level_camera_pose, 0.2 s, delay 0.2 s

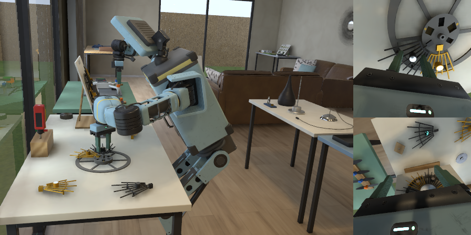R -335 341 2006, 0 100 0, 21 0 -98, 110. L -310 564 1438, 1 100 1, -63 1 -78, 45. Base. Camera 598, 1 27 96, 100 -5 0
R416585751500600500521500402110 L422641610501600501437501422045 B500500500

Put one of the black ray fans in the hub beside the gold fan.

L421632605501600501436501424045
